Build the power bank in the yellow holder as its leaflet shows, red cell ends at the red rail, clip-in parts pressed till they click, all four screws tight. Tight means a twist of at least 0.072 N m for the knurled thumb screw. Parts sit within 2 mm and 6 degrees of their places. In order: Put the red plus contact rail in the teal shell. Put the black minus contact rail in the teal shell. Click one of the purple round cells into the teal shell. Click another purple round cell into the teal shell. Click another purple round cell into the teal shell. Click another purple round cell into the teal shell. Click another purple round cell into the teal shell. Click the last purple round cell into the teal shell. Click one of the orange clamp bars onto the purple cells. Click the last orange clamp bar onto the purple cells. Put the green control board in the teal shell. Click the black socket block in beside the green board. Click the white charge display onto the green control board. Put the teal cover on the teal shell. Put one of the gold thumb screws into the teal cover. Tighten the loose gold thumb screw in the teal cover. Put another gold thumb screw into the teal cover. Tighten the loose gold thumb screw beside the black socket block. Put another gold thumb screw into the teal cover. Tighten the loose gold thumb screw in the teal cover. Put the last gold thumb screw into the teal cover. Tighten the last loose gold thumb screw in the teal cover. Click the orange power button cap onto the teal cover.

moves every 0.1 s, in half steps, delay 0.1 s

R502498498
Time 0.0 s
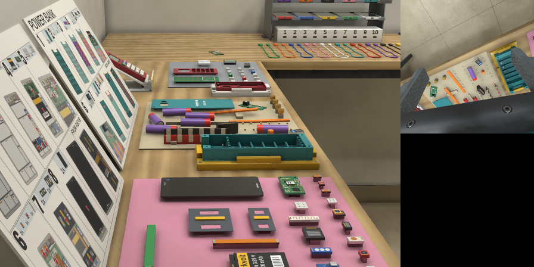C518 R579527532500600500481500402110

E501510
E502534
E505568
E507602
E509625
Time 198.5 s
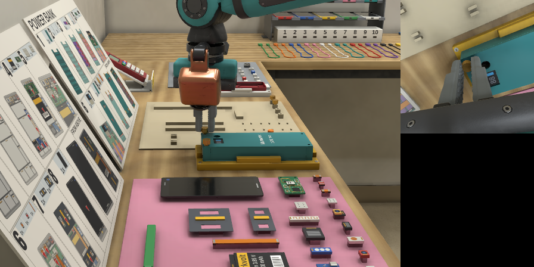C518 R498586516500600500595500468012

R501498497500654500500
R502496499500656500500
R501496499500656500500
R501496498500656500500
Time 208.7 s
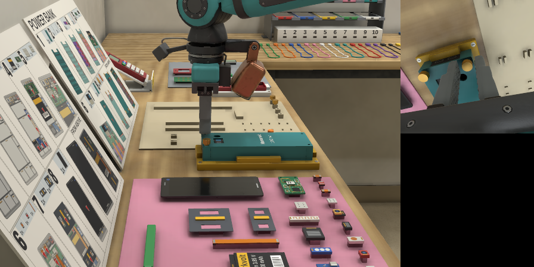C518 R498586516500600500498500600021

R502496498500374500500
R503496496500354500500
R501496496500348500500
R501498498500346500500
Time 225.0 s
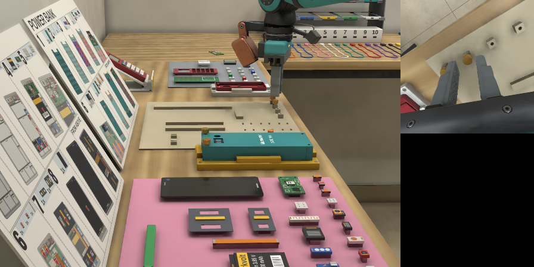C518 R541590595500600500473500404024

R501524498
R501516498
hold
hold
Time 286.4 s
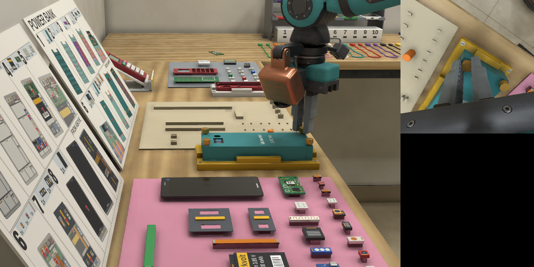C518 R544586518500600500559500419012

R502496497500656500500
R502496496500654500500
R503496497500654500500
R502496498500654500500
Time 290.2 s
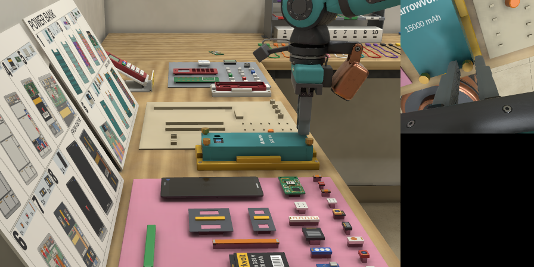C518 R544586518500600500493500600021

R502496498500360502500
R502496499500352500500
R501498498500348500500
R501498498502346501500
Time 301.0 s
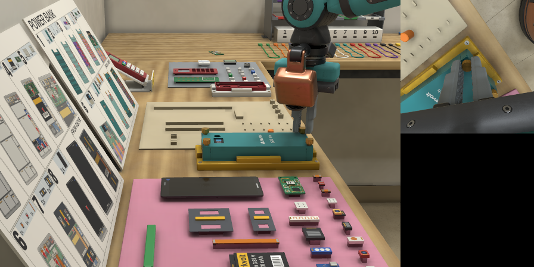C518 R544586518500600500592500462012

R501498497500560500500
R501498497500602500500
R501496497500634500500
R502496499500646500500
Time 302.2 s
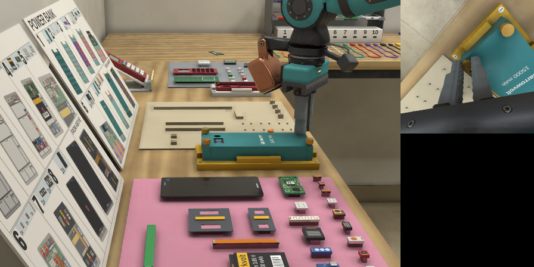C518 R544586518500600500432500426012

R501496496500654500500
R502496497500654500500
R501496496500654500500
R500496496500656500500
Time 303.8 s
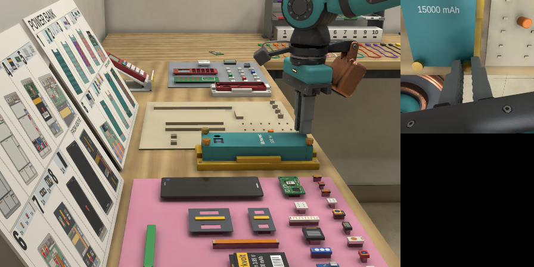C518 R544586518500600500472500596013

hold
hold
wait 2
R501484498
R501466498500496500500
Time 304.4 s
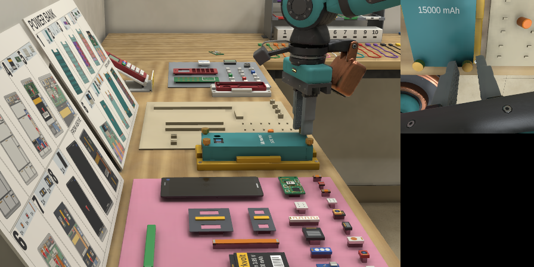C518 R544586518500600500472500596024

R496436505500486500500
R489416516500470500500
R477424533500442500500
R466450549500416500500
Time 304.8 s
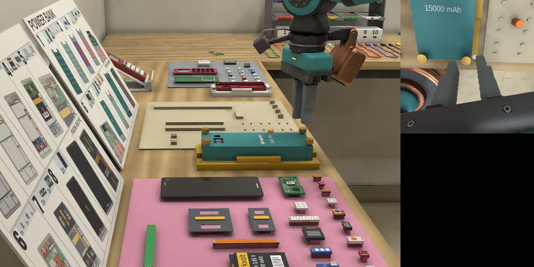C518 R543577519500600500464500593024

R458488562500396500500
R454516568500386500500
R457538565502392501500
R461548555501404501500
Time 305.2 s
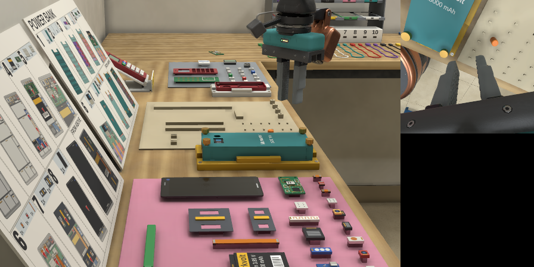C518 R536576530500600500418500557024

R472546541501426502500
R481538528501448502500
R489522517501470502500
hold
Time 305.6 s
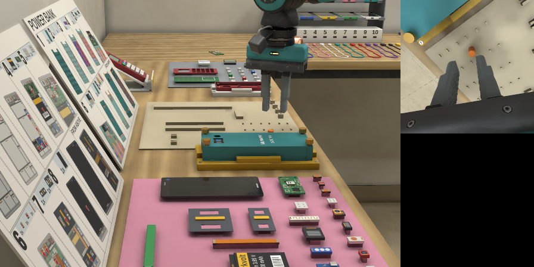C518 R532582535500600500404500528024

hold
hold
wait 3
R501502498
R501510498
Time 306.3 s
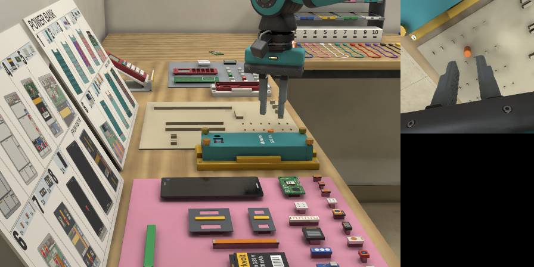C518 R531583536499600500403500524024

R501526498
R501540498
R501546498
R501544498
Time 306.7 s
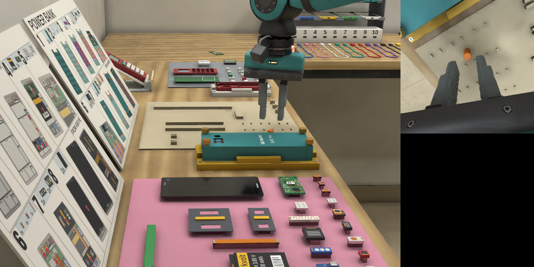C518 R531589536500600500403500524024

R501528498
hold
R501504498
hold
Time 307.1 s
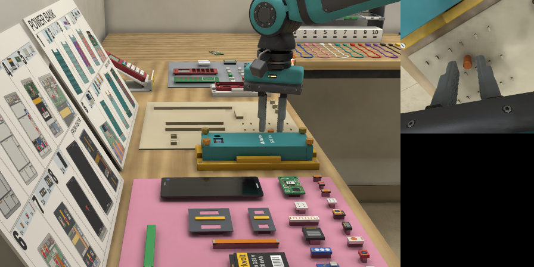C518 R531593536500600500403500524024

R500498498500500500476
hold
hold
hold
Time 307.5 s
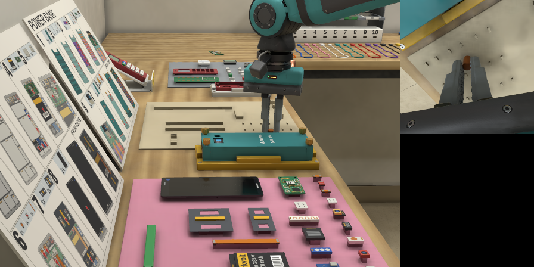C518 R531593536500600500403500524010

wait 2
R501486498
R501470498
R501444498
R501422496502498500500
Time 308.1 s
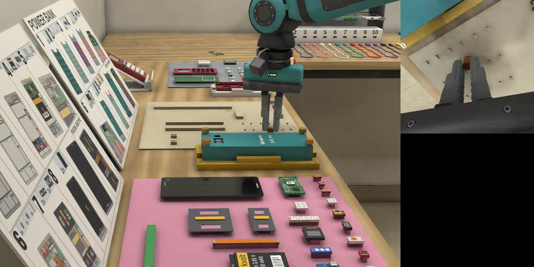C518 R531590536500600500403500524010

R496404491502492500500
R486396485500482500500
R468398471500464500500
R450408456500442500500
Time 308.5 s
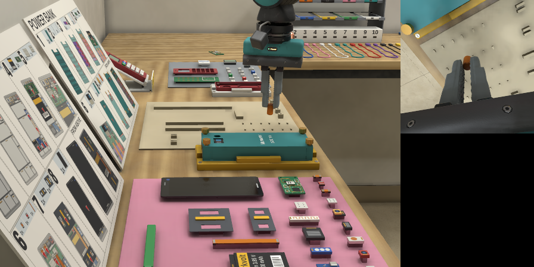C518 R529573533500600500401500513010

R431430439500422500500
R415452425500406500500
R409478420500398500500
R408500420500396500500
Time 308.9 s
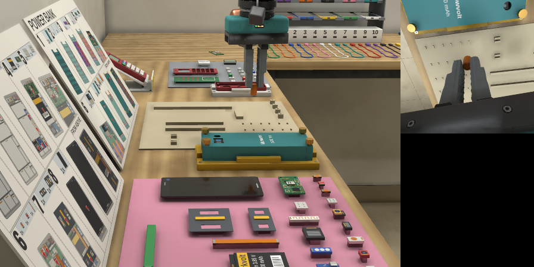C518 R516566523500600501406500465010

R419528429500408500500
R432552441499422502500
R452568456499446502500
R470574470499464502500
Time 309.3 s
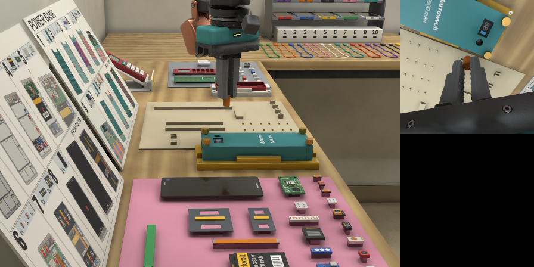C518 R506573515500600500426500433010

R485562484
R493548490
R499526496500496500500
hold
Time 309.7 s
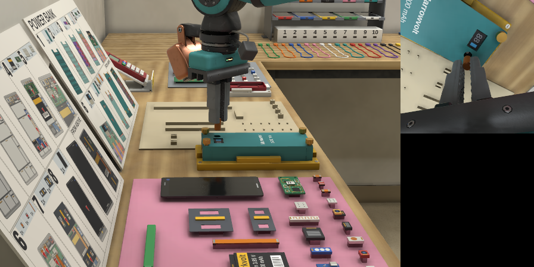C518 R504582513500600500431500427010

hold
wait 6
R500498497
R501502499
R501506499
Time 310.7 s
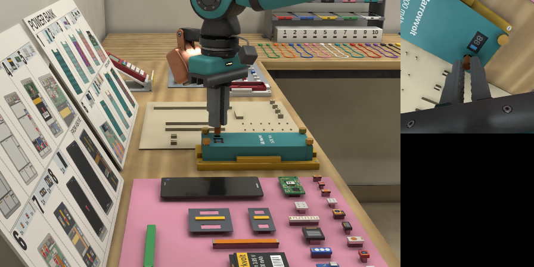C518 R504582513500600500432500427010

R501510499
R501514499
R500514497
R501516499
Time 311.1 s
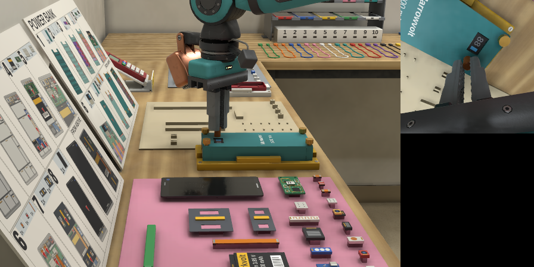C518 R504585513500600500432500427010

R501516499
R501518499
R501518499
hold
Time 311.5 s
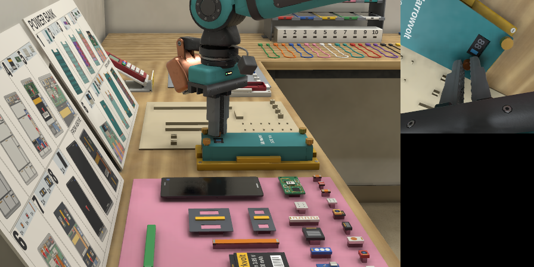C518 R504587513500600500432500427010

hold
hold
R501504499
R501498499
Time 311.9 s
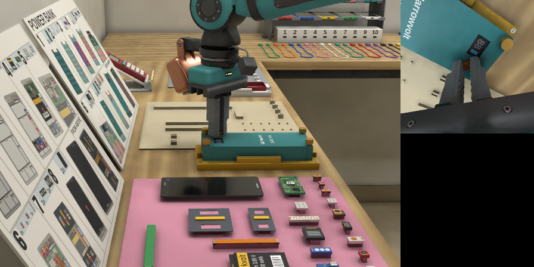C518 R504587513500600500432500427010

R501496499
R501496499500500500510
R501496499501500501507
hold
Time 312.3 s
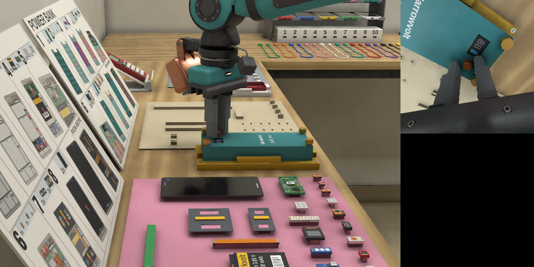C518 R504587513500600500432500427017

hold
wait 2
R503484497
R503470497
R506442497
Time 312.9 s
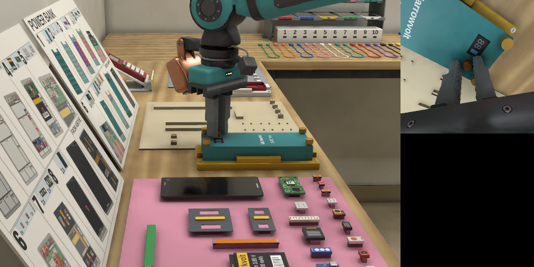C518 R504586513500600500432500427017

R510416499
R518392499
R527380499500500500540
R531384498500500500540
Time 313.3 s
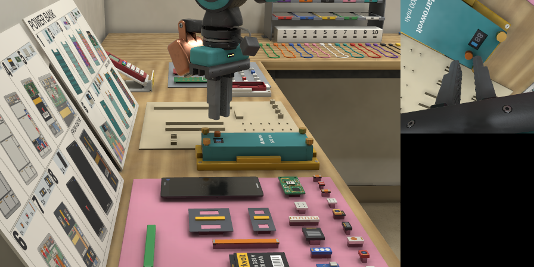C518 R506572513500600500432500427029

R528398498500500500540
R523422498
R517444498
hold
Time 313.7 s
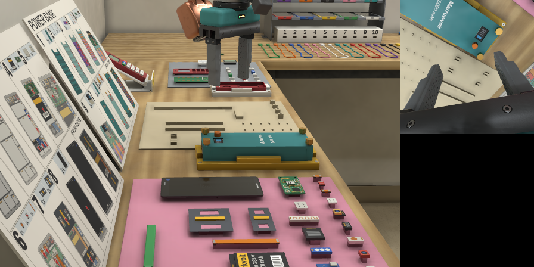C518 R509559513499600500432500427069

hold
hold
hold
R501496499
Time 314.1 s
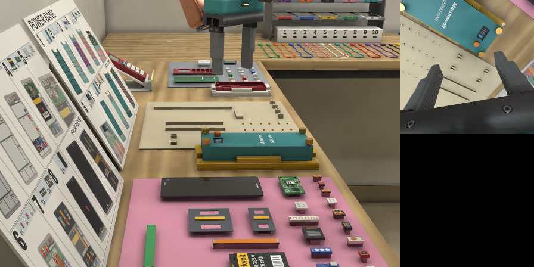C518 R510557513500600500432500427069

hold
hold
hold
hold
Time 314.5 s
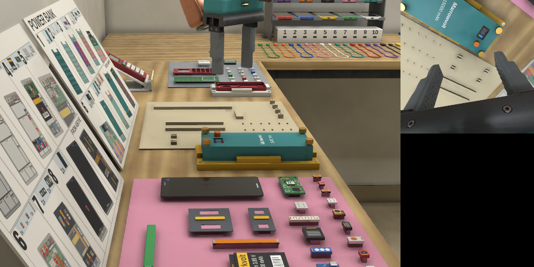C518 R510556513500600500432500427069

hold
hold
hold
hold
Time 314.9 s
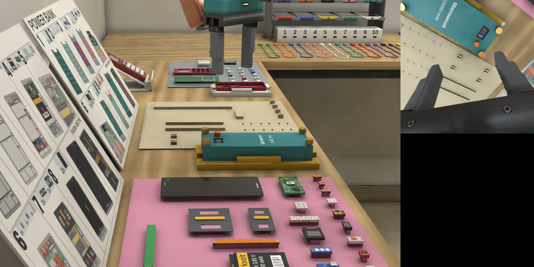C518 R510556513500600500432500427069

done
